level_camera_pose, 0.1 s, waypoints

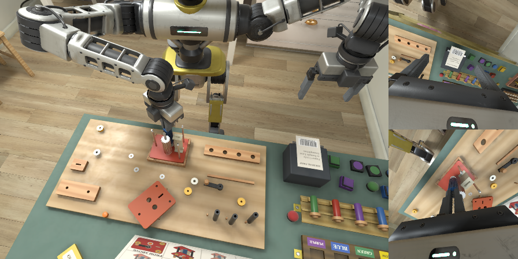R -85 587 387, 0 100 0, 72 0 -69, 7. L 347 471 407, 0 100 0, 100 0 -6, 110. Base. Camera 742, 0 84 54, 100 0 0
R479647347500600500572500431007 L587618352500600500600500494110 B500500500

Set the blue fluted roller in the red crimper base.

R479649346500600500571500430000
